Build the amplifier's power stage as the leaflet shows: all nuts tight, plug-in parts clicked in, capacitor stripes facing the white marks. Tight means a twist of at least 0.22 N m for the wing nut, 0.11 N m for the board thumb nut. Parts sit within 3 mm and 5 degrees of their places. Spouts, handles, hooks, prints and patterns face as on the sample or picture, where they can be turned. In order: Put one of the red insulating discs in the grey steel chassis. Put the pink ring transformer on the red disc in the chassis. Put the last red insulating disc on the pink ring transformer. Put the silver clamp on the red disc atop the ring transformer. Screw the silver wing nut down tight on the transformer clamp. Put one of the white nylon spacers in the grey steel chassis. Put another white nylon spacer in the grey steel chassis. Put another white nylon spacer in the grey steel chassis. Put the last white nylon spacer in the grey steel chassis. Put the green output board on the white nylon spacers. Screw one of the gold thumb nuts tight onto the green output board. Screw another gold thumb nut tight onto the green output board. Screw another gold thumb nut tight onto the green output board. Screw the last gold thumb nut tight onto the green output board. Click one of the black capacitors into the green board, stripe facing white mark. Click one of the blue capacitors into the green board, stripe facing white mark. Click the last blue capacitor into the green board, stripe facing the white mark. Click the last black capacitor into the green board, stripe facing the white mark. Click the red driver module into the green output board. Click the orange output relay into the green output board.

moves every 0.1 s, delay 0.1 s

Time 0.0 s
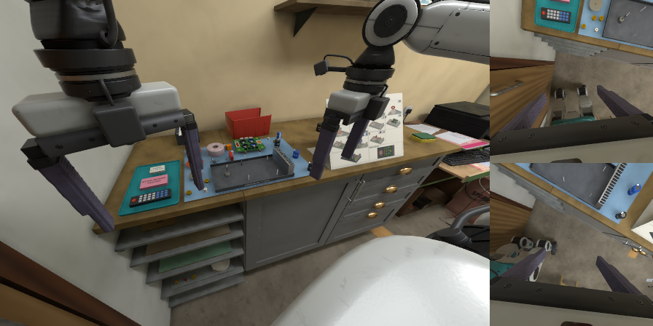C537 R554563328500600500581500558128e615509287 L465556293500600500581500558128e437476224 E464536

hold
B500500498
B500500493
B500500485
B500500478
R501500500 B500500471
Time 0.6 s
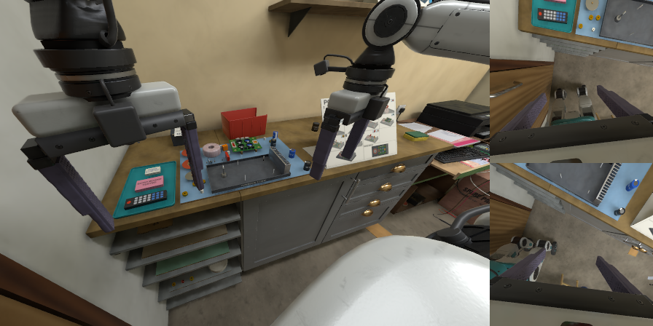C537 R554563328500600500581500558128e615509287 L465556293500600500581500558128e437476224 E464536

L501500500 B500500464
B500500457
B500500451
R501500500 B500500446
B500500440
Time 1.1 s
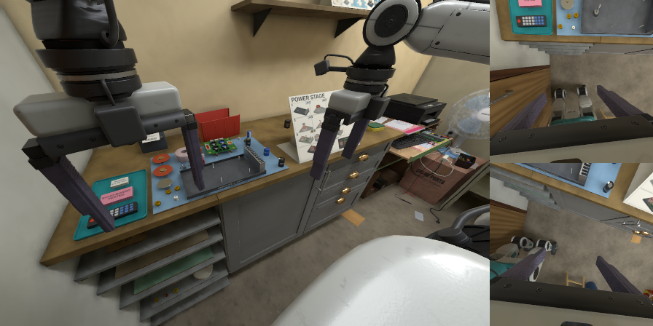C537 R554563328500600500581500558128e614509289 L465556293500600500581500558128e437476223 E464536

B500500435
B500500431
B500500428
R500500499 B500500424
L501500501 B500500422
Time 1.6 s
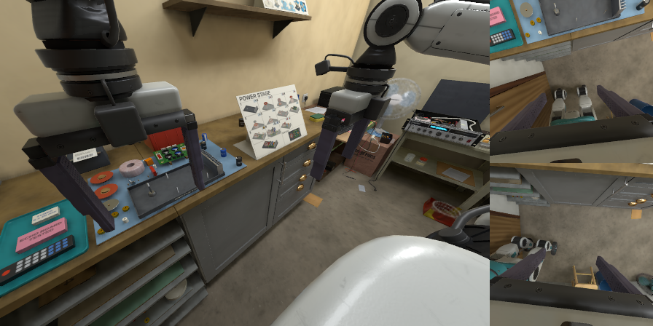C537 R555563328500600500581500558128e613509289 L465556293500600500581500558128e437476222 E464536

B500500420
R501500500 L500500500 B500500418
B500500418
B500500418
B500500419
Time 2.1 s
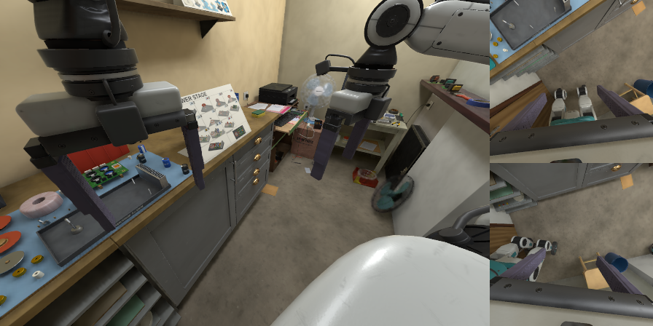C537 R555563328500600500581500558128e613509289 L465556293500600500581500558128e437476222 E464536

B500500420
B500500422
B500500424
B500500428
B500500432
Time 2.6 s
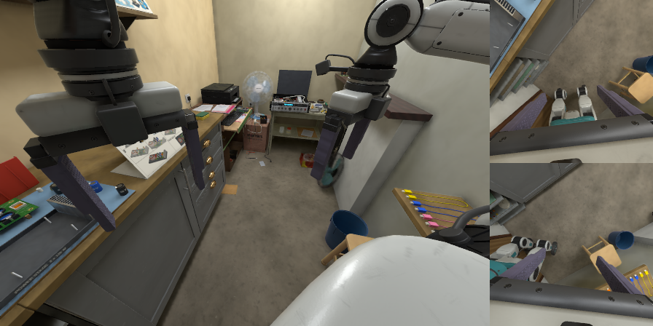C537 R555563328500600500581500558128e614509289 L465556293500600500581500558128e437476223 E464536

B500500436
B500500441
R499500500 B500500447
B500500452
B500500458
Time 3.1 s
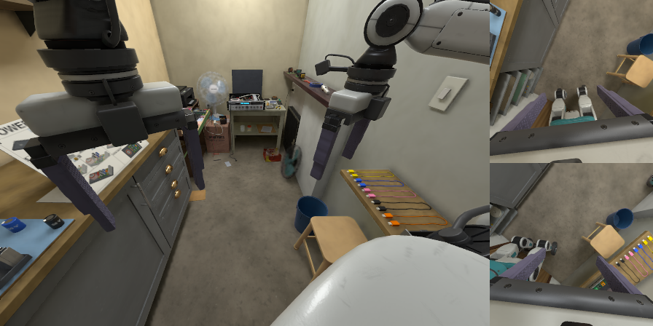C537 R554563328500600500581500558128e614509288 L465556293500600500581500558128e437476223 E464536

B500500465
L499500499 B500500472
B500500479
R499500500 B500500486
hold
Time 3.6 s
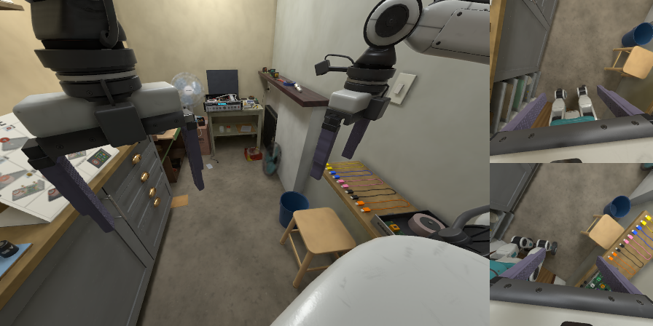C537 R554563328500600500581500558128e616509286 L465556293500600500581500558128e437476224 E464536

B503500499
B509500500
B518500500
B527500500
B535500500
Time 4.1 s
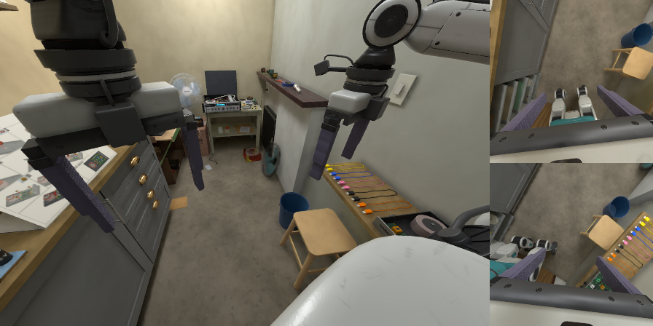C536 R554563328500600500581500558128e616509286 L465556293500600500581500558128e438476223 E464536

B542500500
B548500500
B554500500
B559500500
B563500500
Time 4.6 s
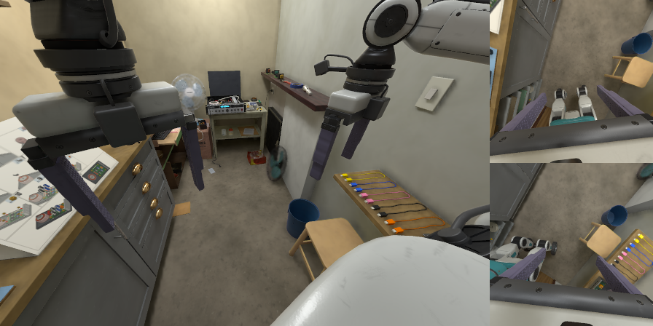C537 R554563328500600500581500558128e615509287 L465556293500600500581500558128e437476225 E464536

B566500499
B568500499
B569500500
B569500500
B568500500
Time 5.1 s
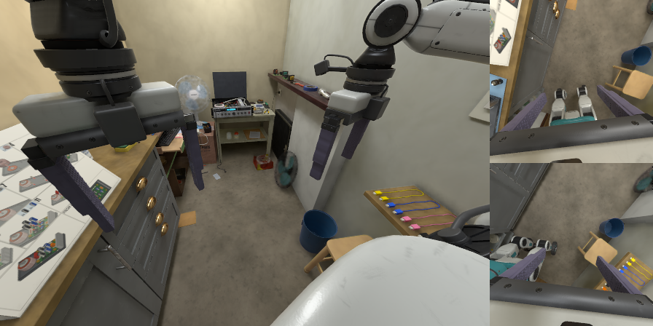C537 R554563328500600500581500558128e618509283 L465556293500600500581500558128e439476221 E464536

B565500500
R500500500 B562500500
B558500500
B553500500
B547500500
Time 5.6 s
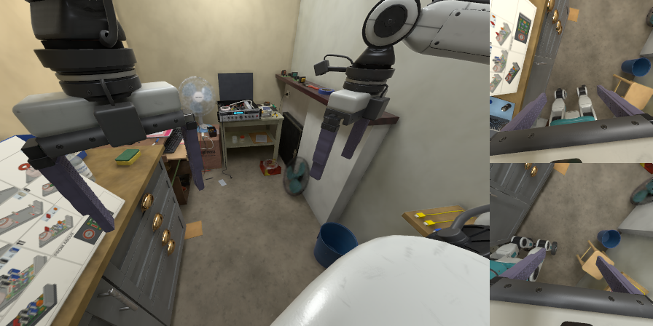C537 R554563328500600500581500558128e616509286 L465556293500600500581500558128e437476224 E464536

B540500500
B533500500
B525500500
B517500500
B508500500
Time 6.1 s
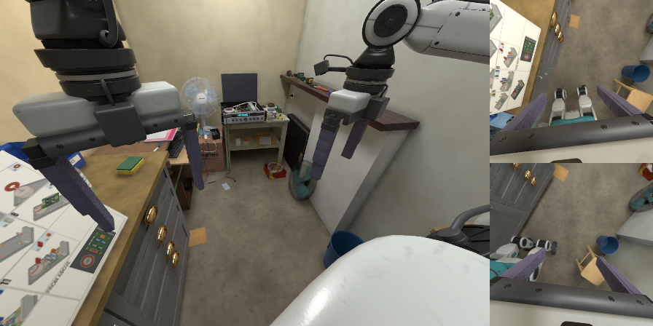C537 R554563328500600500581500558128e616509285 L465556293500600500581500558128e438476223 E464536

B502500503
B499500512
B499500524
R499500501 L498500500 B500500537
R498500501 B501500547
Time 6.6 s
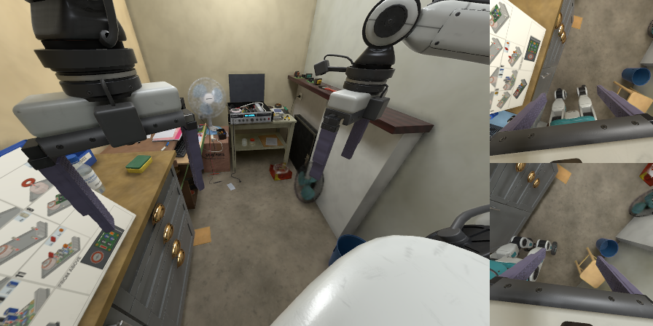C537 R554563328500600500581500558128e616509285 L465556293500600500581500558128e437476225 E464536

B501500556
B500500564
B500500570
B500500573
R499500500 B500500575
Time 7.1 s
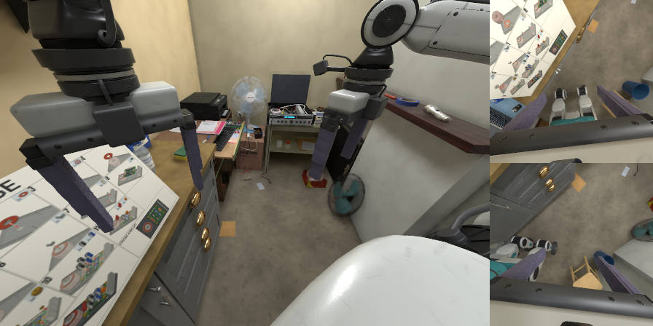C537 R554563328500600500581500558128e615509287 L465556293500600500581500558128e437476224 E464536

B500500576
B500500574
B500500569
B500500563
R501500500 B500500556
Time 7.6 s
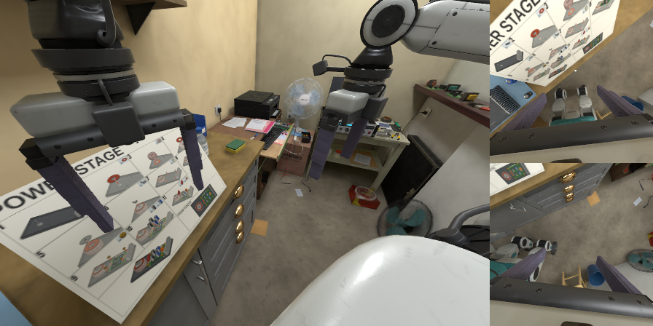C537 R554563328500600500581500558128e615509287 L465556293500600500581500558128e437476224 E464536

B500500548
B500500537
B500500525
R501500500 B500500513
R502500500 L501500500
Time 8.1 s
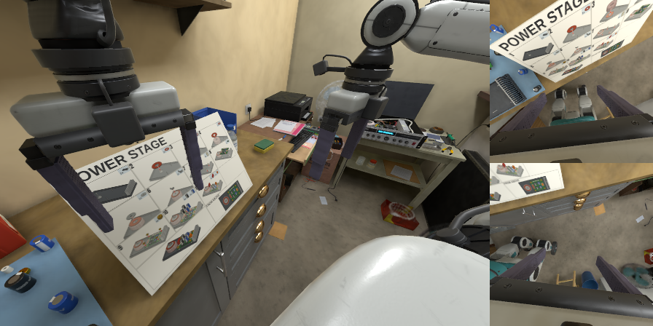C537 R554563328500600500581500558128e616509286 L465556293500600500581500558128e437476225 E464536

hold
hold
hold
hold
L494502495500497500500e491501497
L486504489500494500493e480502492
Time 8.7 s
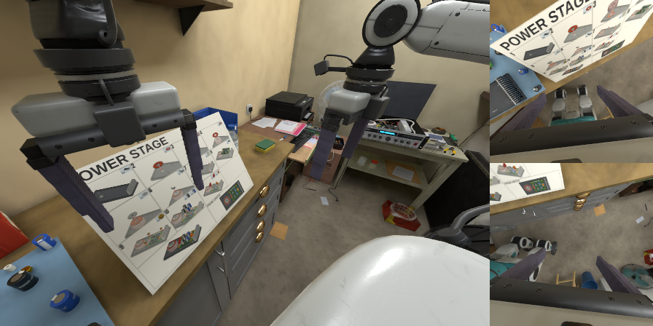C537 R554563328500600500581500558128e615509287 L465556293500600500581500558128e437476224 E464536

L475507480500489500500e469502485
L466510473500484500487e462503477
L462511470500482500500e458507473
L460512469499481500482e461509470
L460512468499481500500e464511469
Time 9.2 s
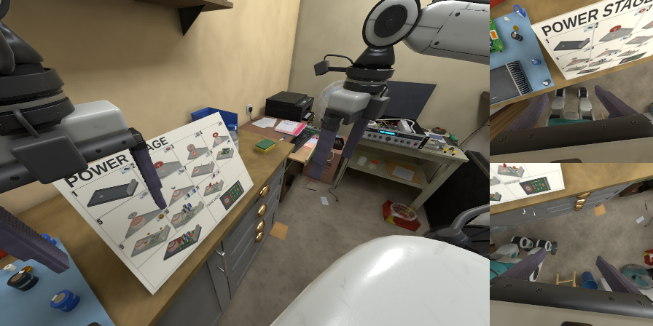C537 R554563328500600500581500558128e615509287 L452559284500600501568500573118e420478214 E464536

L460512468499482500494e463515467
L460512468499482500500e463520467
L460512468499481501495e466523466
L461512468500481501500e468527464
L460511469500481501494e469533464
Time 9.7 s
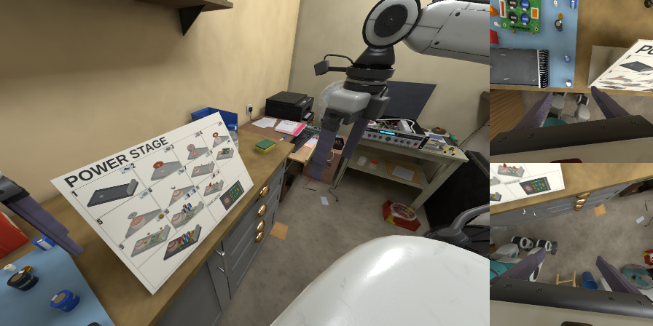C537 R554563328500600500581500558128e616509287 L428566264500600500534500594099e399487196 E464536

L460511469499481500500e476532463
L460512469499482500495e481533463
L461511469499482501500e485533464
L463510471499483501500e488535467
L472508478499487501500
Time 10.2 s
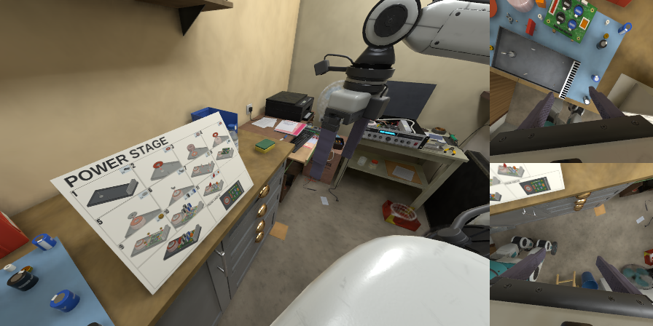C537 R554563328500600500581500558128e615509287 L406573247500600501499500600088e386506174 E464536

L482505486499492501500
L492502494
L498500499500499500500
L500500500
hold
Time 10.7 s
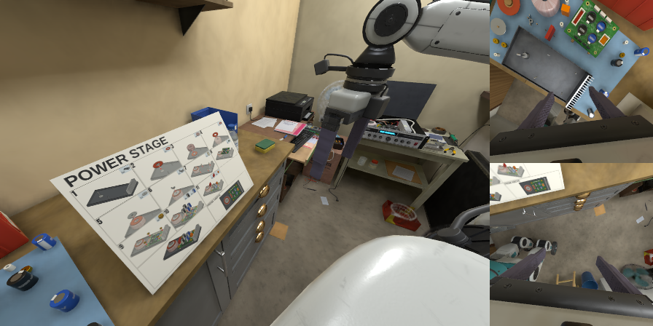C537 R554563328500600500581500558128e615509287 L397575240500600500485500599088e384514167 E464536

hold
Le497506502
Le494514504
Le493517504
Le494516504
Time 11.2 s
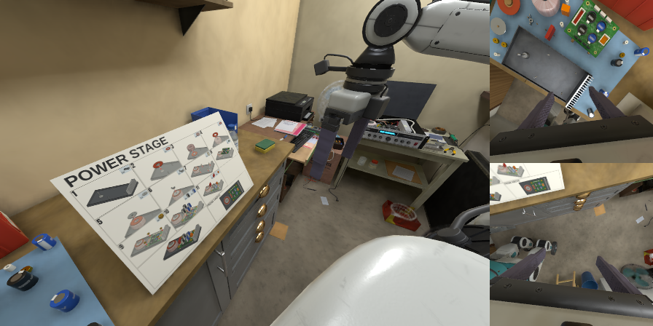C537 R554563328500600500581500558128e615509287 L397575240500600500485500599088e383517167 E464536

Le495514505
Le495515505
Le495516505
Le496515505
Le496515504
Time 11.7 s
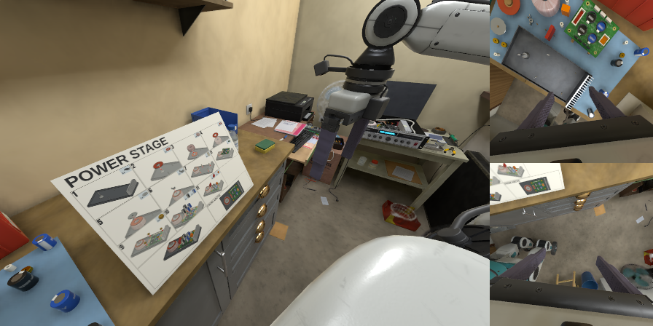C537 R554563328500600500581500558128e615509287 L397576240500600500485500599088e379526170 E464536

Le496515506
Le497513506
L500500500e498510506
Le499506504
hold
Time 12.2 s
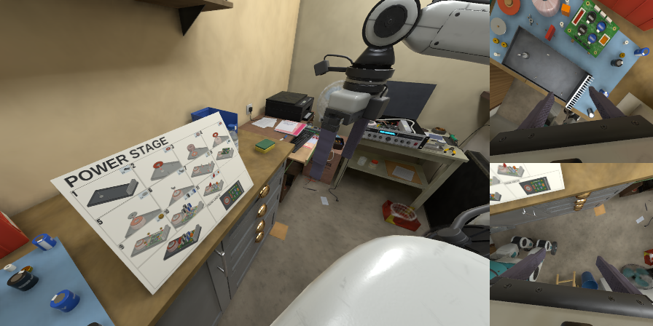C537 R554563328500600500581500558128e615509287 L397575240500600500485500599088e378534172 E464536

hold
hold
hold
E510501
E531502
E560504
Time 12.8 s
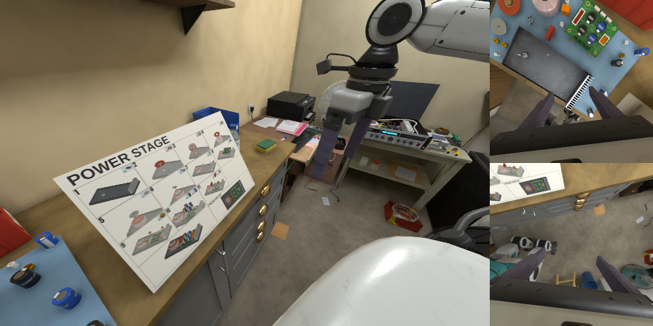C537 R557562327500600500582500557128e617509284 L398575243500600500487500599088e377534175 E465536

E590506
E617507
E639509
E654510
E661510
